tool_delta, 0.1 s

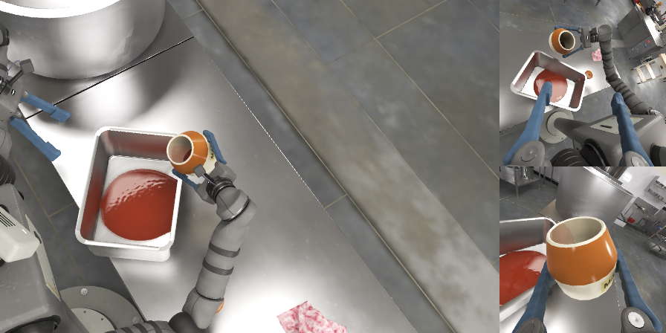R -33 1512 749, -45 42 79, 59 -52 61, 119. L -340 1301 682, 70 67 -25, 3 -39 -92, 124. Camera 1772, 7 90 43, 100 -8 0

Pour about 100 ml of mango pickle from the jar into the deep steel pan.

R471517465506507524490 L500500500
